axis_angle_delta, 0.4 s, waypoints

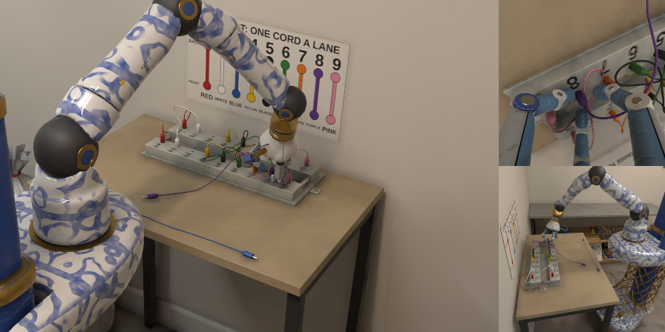R 591 -162 54, 33 26 -91, 71 56 42, 29, tips 0 -19 145, 21 12 146, -21 12 147. Base. Camera -830 -803 940, 78 39 -49, 47 -88 5

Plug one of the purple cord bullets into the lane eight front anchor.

position: -0.2 0.1 2.2; rotation: -0.16 0.38 -0.91 0.8; gripper: 2.9; thumb: 0.0 -0.3 0.2; index: -0.3 -0.2 0.0; middle: 0.3 -0.1 0.0
base: 0.0 0.0 0.0
